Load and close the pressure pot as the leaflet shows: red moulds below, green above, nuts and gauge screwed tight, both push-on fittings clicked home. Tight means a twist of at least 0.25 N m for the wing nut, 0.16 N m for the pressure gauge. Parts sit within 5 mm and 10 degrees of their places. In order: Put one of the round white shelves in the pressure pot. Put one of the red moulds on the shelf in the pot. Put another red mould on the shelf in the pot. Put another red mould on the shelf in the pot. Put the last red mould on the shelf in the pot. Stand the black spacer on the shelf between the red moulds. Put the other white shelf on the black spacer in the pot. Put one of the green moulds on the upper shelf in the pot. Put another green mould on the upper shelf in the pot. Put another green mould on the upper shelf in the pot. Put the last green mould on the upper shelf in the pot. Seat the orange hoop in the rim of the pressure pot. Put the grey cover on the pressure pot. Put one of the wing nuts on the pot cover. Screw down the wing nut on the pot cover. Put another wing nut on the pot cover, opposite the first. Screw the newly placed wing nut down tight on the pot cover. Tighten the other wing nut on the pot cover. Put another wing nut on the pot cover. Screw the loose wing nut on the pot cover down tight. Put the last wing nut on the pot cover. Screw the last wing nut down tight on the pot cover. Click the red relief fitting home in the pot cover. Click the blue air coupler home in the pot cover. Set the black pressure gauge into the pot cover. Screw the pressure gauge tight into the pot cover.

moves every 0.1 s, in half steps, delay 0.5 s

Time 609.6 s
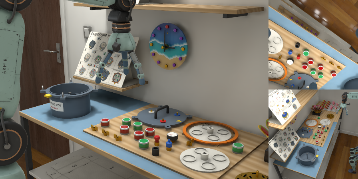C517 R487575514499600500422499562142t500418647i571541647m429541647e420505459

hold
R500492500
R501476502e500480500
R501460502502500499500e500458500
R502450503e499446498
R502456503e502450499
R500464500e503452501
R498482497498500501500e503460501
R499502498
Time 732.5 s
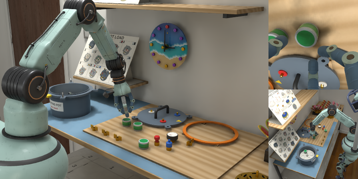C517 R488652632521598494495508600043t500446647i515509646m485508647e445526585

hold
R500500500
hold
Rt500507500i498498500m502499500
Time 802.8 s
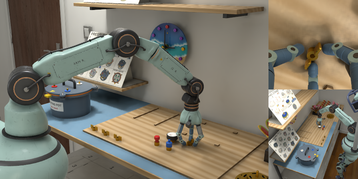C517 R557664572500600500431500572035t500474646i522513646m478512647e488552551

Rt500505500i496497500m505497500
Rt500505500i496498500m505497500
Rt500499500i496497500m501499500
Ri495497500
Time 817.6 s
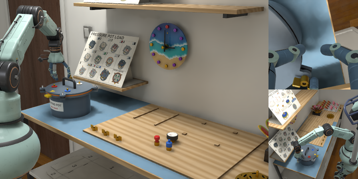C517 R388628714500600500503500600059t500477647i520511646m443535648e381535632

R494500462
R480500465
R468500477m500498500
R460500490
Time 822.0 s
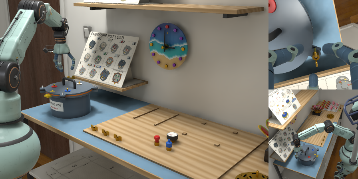C517 R397613709500600501507499600053t500474647i523513646m456525646e385529627

R554516405499516498500t500504499i496497499m503498499
R553516403497516499500t500513495i484491493m512493495
R551518404498516501500t500503499i497499499m503498499
R552518409500516500500t500496501i504503501m502499501
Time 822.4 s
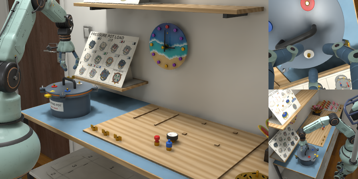C517 R408609690500600500517500599044t500474647i523513646m468519646e389514613

R553518408499518498500i509505504
R554518405497518499500
R552518406497516499500m500500501
R552520406497516499500
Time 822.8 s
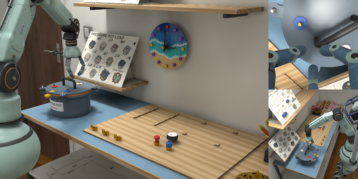C517 R419613669500600500529500596025t500481644i515508643m478513644e392506600

R552528409500516500500
R549534412500516500500
R548548415497516499500
R543560423497514499500
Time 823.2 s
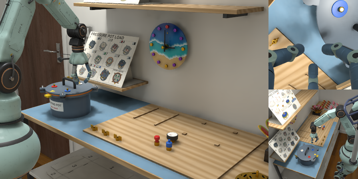C517 R431617648500600500541500591036t500475646i522513647m477513646e395501590

R537576435499514498500
R530588448499514498500
R520592466499512498500
R513588479499510498500
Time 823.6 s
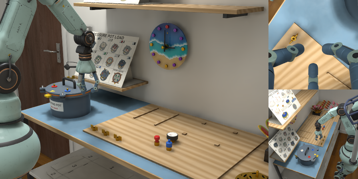C517 R442623628500600501552500585036t500474646i522513647m477513647e399499583

R506566490500506500500
R501540497
R500518500
R500506500499502498500
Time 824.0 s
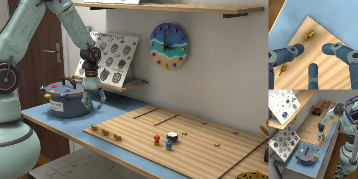C517 R449641615500600500561500580036t500474646i522513647m477513647e409504584

R500500500
R498500501500500500500
hold
hold
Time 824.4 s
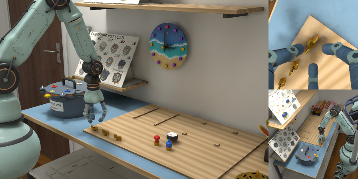C517 R451653613499600500563501577036t500474646i522513647m477513647e419512590

R499512498500504500500
R498524497500506500500
R499534498500508500500
R499538498502506499500
R499532498502504499500
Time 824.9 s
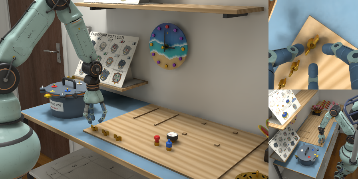C517 R450654613500600499564500577036t500474646i522513647m477513647e419513590

R500520500
R500510500
hold
hold
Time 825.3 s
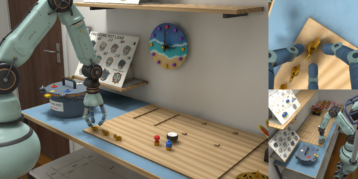C517 R450658613500600499567500574036t500474646i522513647m477513647e422516592

hold
Rt500504500i495497500m505497500
hold
R500502500t500504500
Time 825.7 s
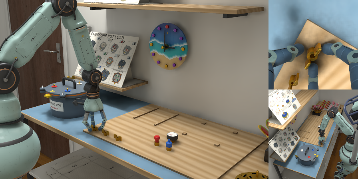C517 R450663613500600500568500573036t500474646i522513647m477513647e424519594

Rt500504501i495497500m505497500
Rt500504500i495497500m505497500
Rt500505500i495497500m505497500
Rt500506500i495497500m505497500
Rt500501500i499499500m505497500
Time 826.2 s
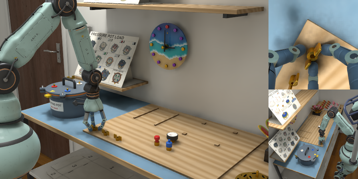C517 R450663612500600500568500573028t500478646i518511647m481511647e424519594

R500500500t500503499i496497498m504498498
Rt500509495i488493493m511493493
Rt500516492i481489488m517490488
Rt500517491i479488486m519489487
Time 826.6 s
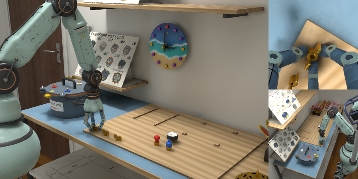C517 R450663612500600500568500573018t500482647i514508647m486508647e425519594

Ri480488487
Rt500511495i486491492m512493493
hold
hold
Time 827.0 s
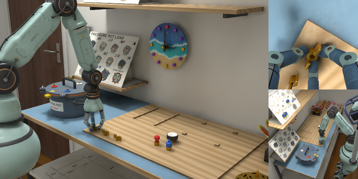C517 R450663612500600500568500573014t500483647i512507647m488507646e425519594

hold
hold
R498482501500496500500
R495460503500488500500
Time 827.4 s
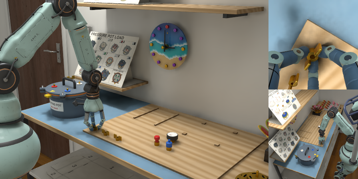C517 R450663612500600500568500573013t500484646i512507646m489506646e425519594

R482444513498466501500
R470438524498444501500
R462442531498434501500t500512494i485490491
R459450533498430501500t500514493i483488489m515491491
R457458534498428501500t500516492i482487488m516490490
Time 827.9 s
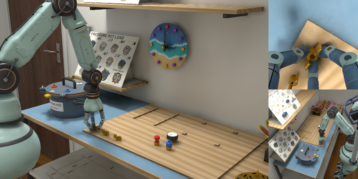C517 R450662613500600500568500574013t500483646i512507647m489507646e424518593

R459462533498426501500i481487487m517490489
R460464532498428501500
R460464532498428501500
R462468531498430501500
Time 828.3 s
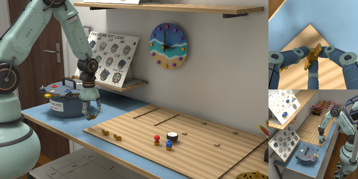C517 R445649617500600500537500593013t500483646i512507646m489507646e414509590

R462468531498430501500
R460468532498428501500
R459468533499428503500
R457468534498428504500
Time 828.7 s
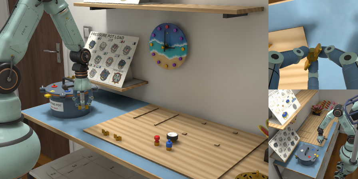C517 R435641624501600499483502598013t500484646i512507646m489506646e404504589

R457468534497430502500
R455466535498428501500
R453466536499430503500
R453470538499436503500
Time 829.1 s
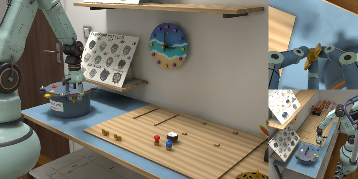C517 R427633631501600498434503575013t500484646i512507646m489506646e397501588

R454474537499442503500
R465486527499460503500
R479498516499478503500
R491502508500490500500
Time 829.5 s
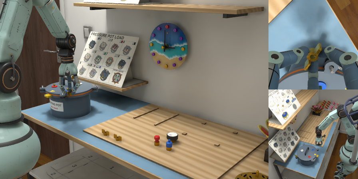C517 R417626638502600497405503530013t500484646i512507646m489506646e391499587

hold
Rt500512494i487489491m511493494
hold
hold
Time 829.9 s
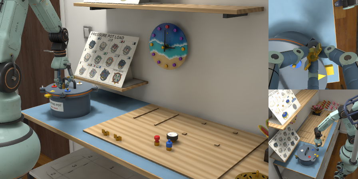C517 R408621646501600497401501489013t500484646i512507646m489506646e387498587

R502508499499500503500m511493494
R504518500498500504500
R503520501
R500518500500504500500
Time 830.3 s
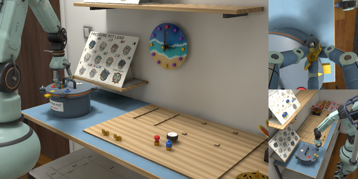C517 R407621647502600497401501484013t500484646i512507646m489506646e387498588

R500514500499522498500t501513494i486489491m512492493
R500510500499542498500t501514493i486488490
R501508502500558500500m513492492
R501508502500570500500t501514493i485488490m513491492
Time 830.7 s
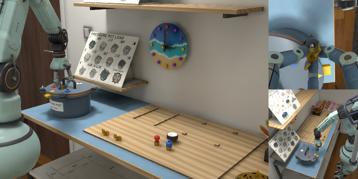C517 R407623647500600496401499484014t500483646i512507646m488507646e388499590

R501508502500570500500t501516492i483487489m515490491
R499508503502564499500t501517491i482486487m516489490
R500506500500546500500t501517491
R500506500500530500500t501517491m516490490
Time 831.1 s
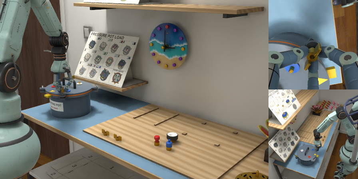C517 R407626647500600495400500500013t500483646i512507646m488507646e389501592

R501504502500540500500t501517491
R501502502500558500500
R501502502500568500500
R501502502500564500500t501517491i480490487m513487490
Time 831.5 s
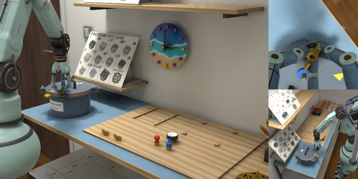C517 R407628647498600496413500549013t500483646i512506646m489506646e389501593

R501502502500540500500
hold
R499502503500502500500t501517491i479491487m512486491
hold
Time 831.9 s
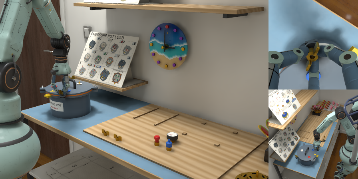C517 R407629647497600496433500575013t500483646i513504646m490508646e390502594

hold
Rt500499499i498500498m498500499
Rt500494499i504502500m496503500
Rt500495498i504502499m491505503
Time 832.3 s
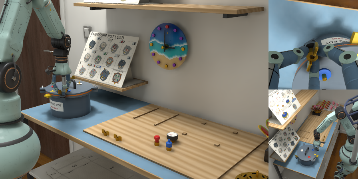C517 R407629647496600497460501591013t500483646i513504646m490508646e390502593

Rt500494498i505502499m490506504
Rt500497500i505503499m490505503
Rt500499502i504505501m489505503
Rt500501502m489505503
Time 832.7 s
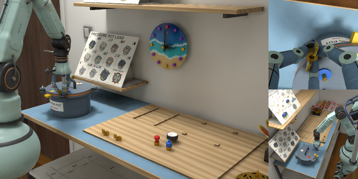C517 R407629647496600497460501592014t500483646i513504646m490508646e390502594

Rm489504502
Rt500501500m488504502
Rt500501500m489504502
Rm489505501
